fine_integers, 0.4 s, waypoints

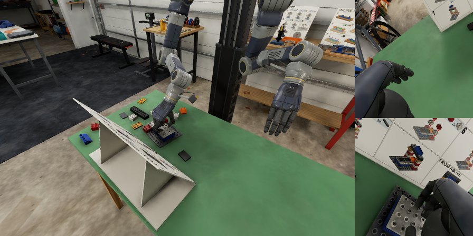R 475 3 41, 0 0 -100, 98 -18 0, 21, tips 16 21 106, 17 71 107, 6 44 74, -10 40 66, -21 39 60. L 288 371 165, 0 0 -100, -99 -11 0, 96, tips 15 12 123, 21 -106 124, 4 -106 125, -13 -107 122, -28 -104 102. Base. Camera 855 416 563, -58 -51 -63, -65 76 -2
47460,284,4090,-24123,-20112,49,2143,1610,2093,10618,1680,7091,10720,641,4379,7408,-964,3997,6579,-2095,3859,5958,28845,37107,16452,-23338,20994,8,9600,1504,1198,12309,2111,-10566,12423,401,-10619,12530,-1255,-10691,12154,-2815,-10436,10223,0,0,0

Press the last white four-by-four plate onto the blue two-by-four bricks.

47425,286,3187,-24115,-20110,47,1989,1619,2246,10630,1632,7197,10716,614,4378,7411,-988,4043,6586,-2081,3906,5872,28871,37112,16433,-23341,20994,11,9600,1501,1198,12309,2112,-10566,12424,401,-10619,12530,-1256,-10691,12154,-2816,-10436,10223,1,-4,1
